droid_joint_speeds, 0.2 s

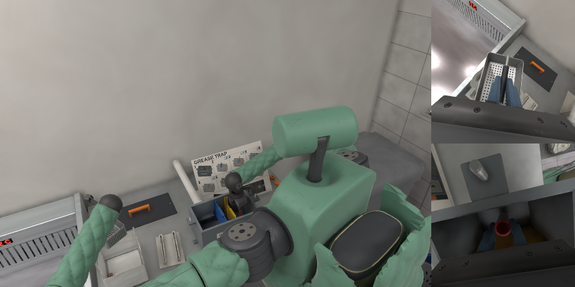R joints 70 44 -100 126 66 -90 11, 528 -138 103, -6 -17 -98, -96 27 1, 30. L joints 74 83 -79 128 52 -65 -114, 687 468 346, 62 8 -78, 20 -98 5, 12. Torso joints 833. Base. Camera -331 631 1304, 66 -49 -56, -63 -78 -6

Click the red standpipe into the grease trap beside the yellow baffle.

[-0.02, 0.00, -0.01, -0.01, -0.02, 0.01, 0.00, 1.00, 0.00, 0.00, 0.00, 0.00, 0.00, 0.00, 0.00, 1.00, 0.000, 0.000, 0.000, 0.00]
